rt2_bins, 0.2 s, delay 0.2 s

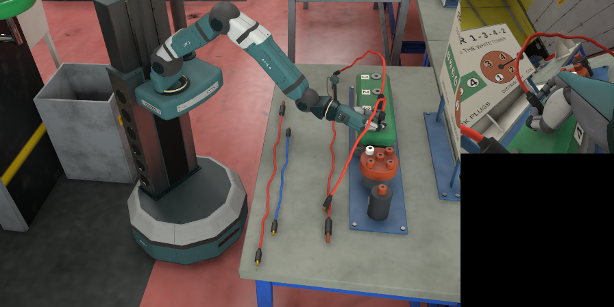R 810 210 119, 62 75 -24, 78 -62 6, 11, tips 17 28 108, 18 63 109, 6 45 63. Base. Camera 1319 -859 1029, -56 49 -67, 71 70 -8

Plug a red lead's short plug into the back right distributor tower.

0 125 124 129 128 128 127 211 128 129 128 128 127 128 128 127 131 128 128 128
